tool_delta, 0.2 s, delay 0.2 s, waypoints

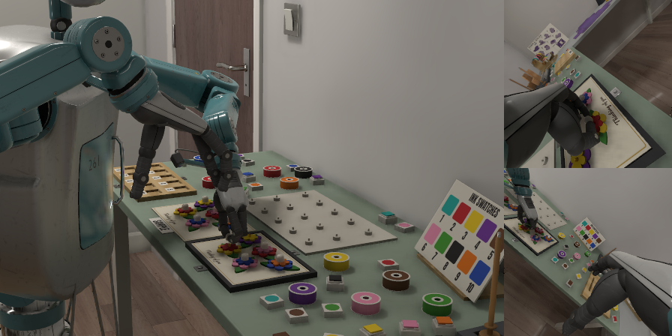R -98 301 993, 0 100 0, 91 0 41, 96, tips 15 -12 123, 21 106 124, 4 106 125. L -41 534 1384, 0 100 0, -41 -1 91, 4, tips 17 -32 106, 18 -58 108, 7 -43 72. Base. Camera 564, 0 27 96, 100 0 0

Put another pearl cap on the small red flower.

R500499500 L500500502500500500499t500500500i500501500m500500500 B500500500
